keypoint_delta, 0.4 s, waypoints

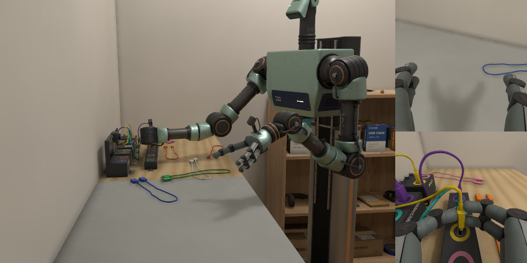R -220 360 1865, -4 25 97, 100 -6 6, 4, tips 0 -11 130, 12 10 130, -12 10 131. L 90 288 1160, -82 41 -39, -42 0 91, 126, tips 0 75 145, 12 -74 147, -12 -74 147. Base. Camera 1228, 0 17 99, 100 1 0

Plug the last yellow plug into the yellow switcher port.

R501509499500499500491501500t500516489i500488493m500485491 L500500500 B500500500
